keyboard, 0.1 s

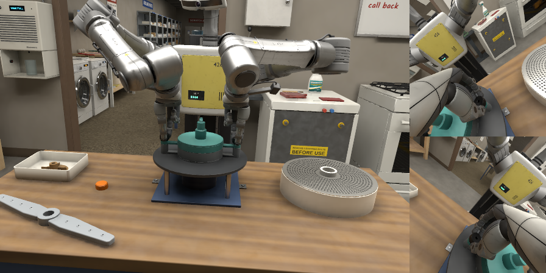R -105 270 839, 0 100 0, 3 0 100, 18, tips 16 32 134, 26 67 135, 7 66 135, -11 46 60. L 104 270 826, 0 100 0, -3 0 -100, 18, tips 16 -33 134, 26 -67 135, 7 -67 136, -12 -47 60. Base. Camera 1245, 1 31 95, 100 -4 0

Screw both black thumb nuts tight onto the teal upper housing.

R> x14 thumb 0 -3 1 index 0 2 0 middle 0 2 1 L> x15 thumb 0 5 2 index 0 -4 2 middle 1 -2 1
